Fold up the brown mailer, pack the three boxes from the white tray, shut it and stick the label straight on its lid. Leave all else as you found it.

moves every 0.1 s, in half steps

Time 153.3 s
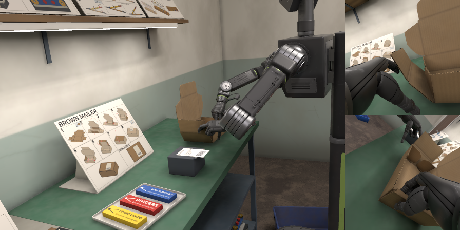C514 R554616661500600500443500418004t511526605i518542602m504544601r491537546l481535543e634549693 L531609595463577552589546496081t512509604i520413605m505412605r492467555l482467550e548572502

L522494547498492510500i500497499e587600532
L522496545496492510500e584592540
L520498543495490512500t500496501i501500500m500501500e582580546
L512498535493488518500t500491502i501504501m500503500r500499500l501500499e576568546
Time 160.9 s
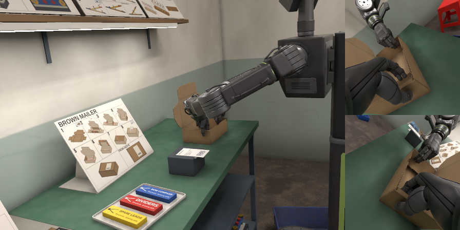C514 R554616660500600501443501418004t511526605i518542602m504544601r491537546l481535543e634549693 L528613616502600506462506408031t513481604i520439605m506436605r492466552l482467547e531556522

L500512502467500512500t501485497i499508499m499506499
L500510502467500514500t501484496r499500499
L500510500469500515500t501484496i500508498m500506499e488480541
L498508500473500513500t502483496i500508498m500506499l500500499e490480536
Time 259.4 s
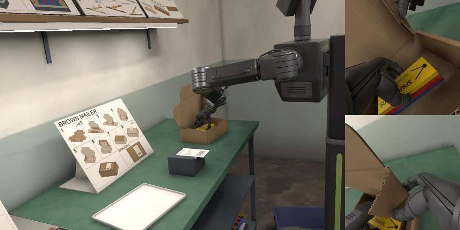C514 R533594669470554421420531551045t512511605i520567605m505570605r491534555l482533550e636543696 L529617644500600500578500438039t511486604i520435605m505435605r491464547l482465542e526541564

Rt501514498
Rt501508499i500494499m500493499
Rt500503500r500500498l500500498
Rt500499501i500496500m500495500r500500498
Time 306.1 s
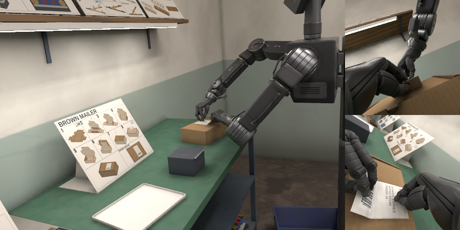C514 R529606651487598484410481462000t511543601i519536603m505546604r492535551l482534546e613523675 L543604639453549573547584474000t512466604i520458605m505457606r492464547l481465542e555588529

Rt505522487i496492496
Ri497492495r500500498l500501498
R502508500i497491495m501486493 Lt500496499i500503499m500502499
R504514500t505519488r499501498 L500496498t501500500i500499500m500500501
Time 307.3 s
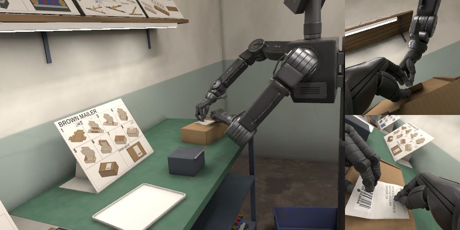C514 R529606651487598484410481462000t512543602i521539604m504544603r491536546l481535542e613524675 L544603638453549573547584474016t511478605i519450605m505448606r492465550l482466544e555588528

R504514500t498495502i501502499l501499503 L523496481t503500499r500501504e498502490
Rt499507497i499496497m500498500r500499503l501499503 L523496481t503499499r500501504l500500503e498500490
Rt501517491i496491495m500493497r500500501l500500501 L523498481t503498499i501499500l500500501
Rt503522486i495489494m499490495r500500499l500500499 L523498481500500500500t501497500l500500501
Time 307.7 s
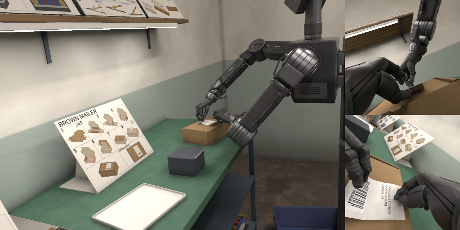C514 R529606651486598484410481462000t513546601i521539603m504542602r492535550l482534545e613524675 L547602635453549574547584474017t513477603i519448605m505448606r492466554l482467548e555588526

Rm500490495 L517502487t500496501r500500501l500500501
Rt502516489r500501498l500501498 Lt499497501
Ri498489494m499497499r500501498 Ll500500501
L502500500
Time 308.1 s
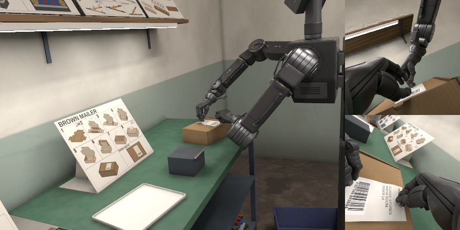C514 R528607650487598483410481462000t512548600i517536602m505535599r492536548l482535543e613524675 L549603633453549574547584474014t513474604i520448605m505448606r492466555l482467550e555589525

Ri499490496
Rt502511493i500494499m499501501r500501498l500501498
Rt500504498i502498501m500505503
Rt499495502i502503501m500509504
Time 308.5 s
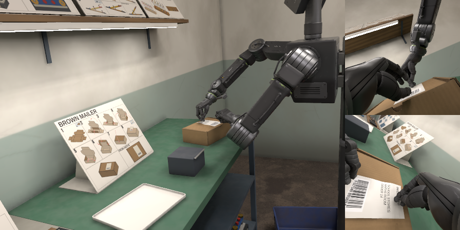C514 R529606652487598483409481462000t512548600i520536603m504536599r492537546l481536541e613524675 L550603633453549574547584474014t513474604i520448605m505448606r492466555l482467550e555589525

Rt499492504i501504501m500510505r499500500l500500501 L500500502
Rr500499502l501499502
Rt498494503i502503500r500498503l501498503
Rt498494503i502503499m499510505r500498504l501498503
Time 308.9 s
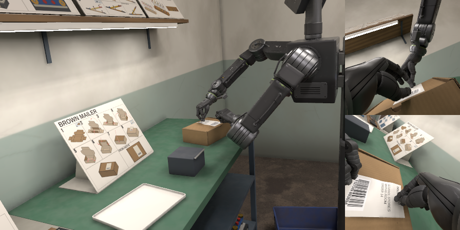C514 R529606652487598483409481462000t512545602i520537604m504536599r492535548l482534544e614524675 L550603634453549574547584474014t513474604i520448605m505448606r492466555l482467550e556589525

Ri503504499r500499503l500499503
Rt498493503m499509505r500499503l500500503
Rt497493502r500500502
R504510498t498499501i501501501m499504503 L500500498t500502500i500498500m500498499
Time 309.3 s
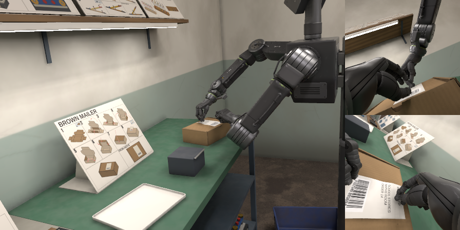C514 R529607651487598483410481462000t513547601i521538601m504539600r492534551l482534547e613524675 L550603634453549574547584474014t513474604i520448605m505448606r492466555l482467550e556589525

R504498498502502500500t500510494i499495499m499498500r500500499l501500499 L499496488
R504486498500504500500t502519487i497491497m499493497r500500498 L493492474m500498500
R506476496t502513490i497493498m500495498l500500498 L488484451
R512468491500502500500t503512491i497491496m500494497r500500498l500500498 L481476429498500500500e475476433
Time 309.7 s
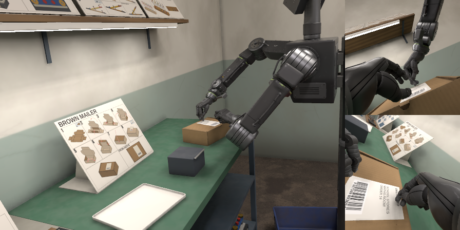C514 R529606651487598484409481463000t513554597i518538603m504535599r492534550l482534546e614522675 L548602630453549573547584474018t513476604i520446605m505445605r492466555l482467550e555588522

R535470472t502511492i498489494r500501498 L472470413494502502500e466460414
R556480455t503508494i497492496l500501498 L459468404488504503500e463444402
R556492453t503507495i498490495r500501498 L447468403480506505500e461430396
R544502462 L438466405474506505500e463418394
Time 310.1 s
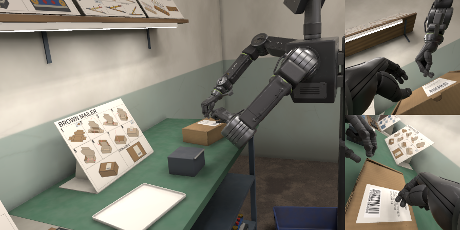C514 R536602645486598484409481464000t513557595i518537603m504533598r492535548l482535543e618517677 L541596614454554570545583466018t513476604i520446605m505445605r492466555l482467550e549580507

R525512479t502504498i499491495m499501500r500501498l500501499 L434468407470508505500e469410396
R513520489t499497503i500495497m499504502r500501498l500501498 L432468409470508505500e479406399
R506522496t499490508i502499499m499508504 L436470413470508505500e488406407
R504522498t500484509i503504501m499510505 L442470419472508505500e496410418
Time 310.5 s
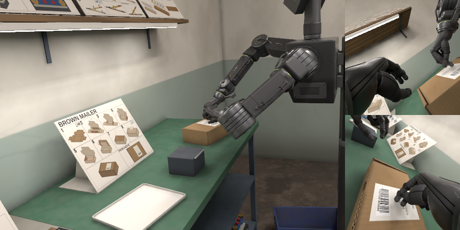C514 R539605643487598484409482463000t512554598i520536602m503537600r492536546l481536541e619519678 L530592599455564562541577451018t513476604i520446605m505445605r492466555l482467550e545566490

R502520500m500508504r500500501l501499501 L455476436478506503500
R502518500t498486505i501504501m500506503r500499503l501498503 L466482454484504503500
R502512500r500498505l501498505 L481490473
R502506500r500498505l500499505
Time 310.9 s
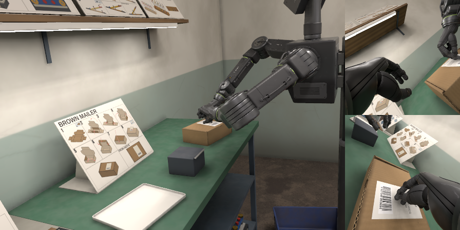C514 R538607643486598484409481463000t513549601i521540603m504539601r492535549l482534545e619521678 L525589591456569557539572443018t513476604i520446605m505445605r492466555l482467550e545556481

R502496500t497491503i501501500m500505503r500499504
R504484500t497492503r500500502l500500501
R504474498r500501500
R508466494i501501501m500504502
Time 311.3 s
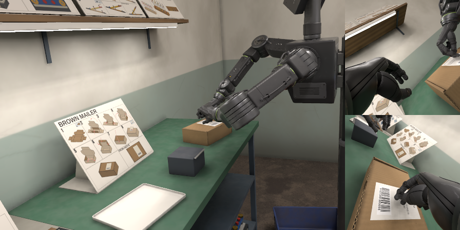C514 R539605643487598484409482463000t513549601i521539602m504539601r492534552l482534547e619519678 L524590591456569557539572443018t513476604i520446605m505445605r492466555l482467550e545555480

R527472479
R544480466r500500499l500500499
R546494464t496491503m500505502
R535502472r500499501l501500500
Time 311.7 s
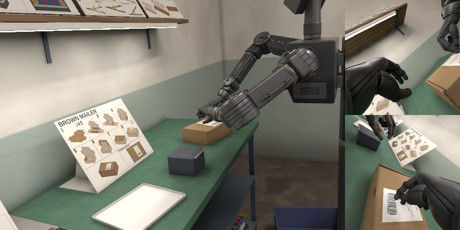C514 R544602639486598484409481463000t514549601i522540603m504539601r492535551l482534546e622515679 L525589591456569557539572443018t513476604i520446605m505445605r492466555l482467550e545555480

R521512485l501500501
R510518492i501501500
R504522496l500500501
R502522498
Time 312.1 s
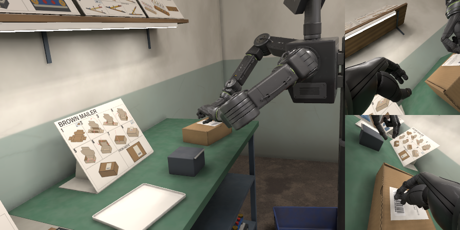C514 R546605637487598484409482463000t514549601i522540603m504540601r492534552l482534547e623517680 L524590591456569557539572443018t513476604i520446605m505445605r492466555l482467550e545555480

R502520500
R502518500m501504502
hold
hold
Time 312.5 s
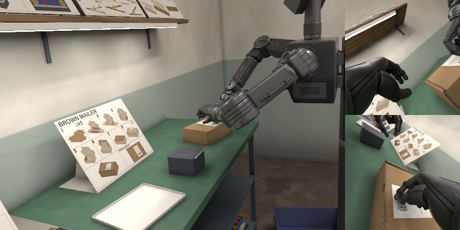C514 R546607637487598484409481463000t514548601i522540603m504540601r492534552l482534547e622520680 L525589591456569557539572443018t513476604i520446605m505445605r492466555l482467550e545555480

R502504500t496493503i501500501r500500499l500500499
hold
Rt495492503i501501501
Rt495491503m500505503r499500500l500500501
Rr500500501
Ri502501500r500500502
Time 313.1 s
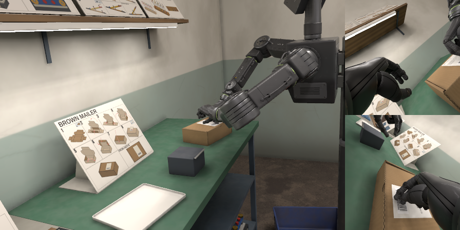C514 R546607637486598484409481463000t514548602i522540603m504539601r492534552l482533547e622520680 L525589591456569557539572443018t513476604i520446605m505445605r492466555l482467550e545555480

Ri502501501l500500501
hold
hold
Rt495491502
hold
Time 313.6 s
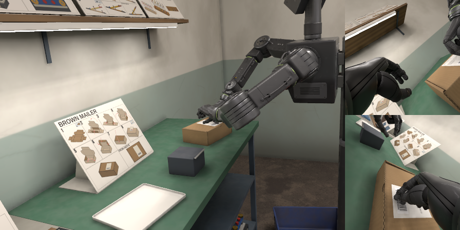C514 R546607637486598484409481463000t514547602i522539604m504539600r492534554l482533548e622520680 L525589591456569557539572443018t513476604i520446605m505445605r492466555l482467550e545555480

hold
R502494500t495494502i502501500m500505503
R502482500r500500499l501500499
R498472500r500501498
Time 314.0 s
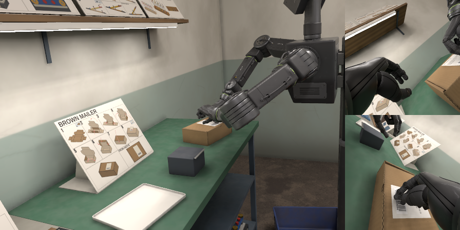C514 R546606638487598484409482463000t514547602i522540604m504539600r492534553l482533548e622520680 L524590591456569557539572443018t513476604i520446605m505445605r492466555l482467550e545556480

R492464504i502500500l500500498
R465468516
R439478529r500500499l500500499
R416488540
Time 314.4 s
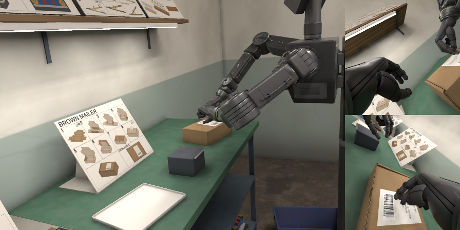C514 R539602641487598484409482463000t514547602i522540604m504539600r492535551l482534546e620515678 L525589591456569557539572443018t513476604i520446605m505445605r492466555l482467550e545555480

R412496540
R432500531m499505503
R459506520
R482512509
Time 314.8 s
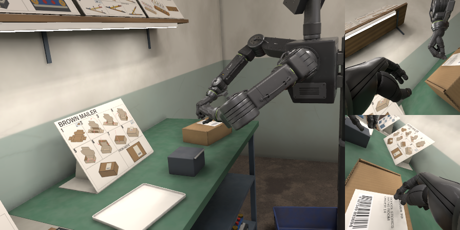C514 R529602645487598484409482463000t513547602i522540604m504539600r492535551l482534546e613518674 L524590591456569557539572443018t513476604i520446605m505445605r492466555l482467550e545555480

R494518506
R500520502m500505503 L502498500
R500520500
R502518500
